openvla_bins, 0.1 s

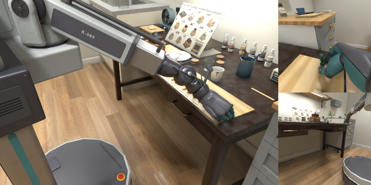R 344 79 763, 60 48 64, 42 49 -76, 10, tips 16 27 122, 15 68 123, 6 36 87, -9 31 78, -18 32 70. Base. Camera 1267, -2 -84 -54

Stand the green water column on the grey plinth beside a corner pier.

128 128 128 128 128 128 11 128 130 128 128 126 128 128 128 128 128 128 128 128 128 128 128 128 128
